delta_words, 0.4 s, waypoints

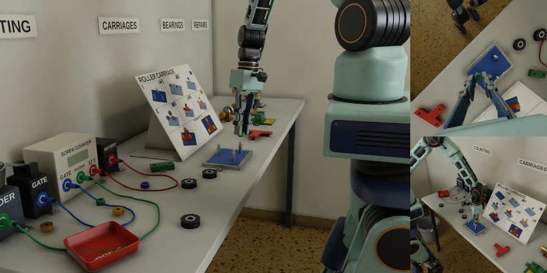R 108 309 1157, -10 99 -9, -74 -14 -65, 20. Base. Camera 1206, -1 28 96, 100 3 0

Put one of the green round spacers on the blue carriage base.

R left 3 down 22 away 2 close 8
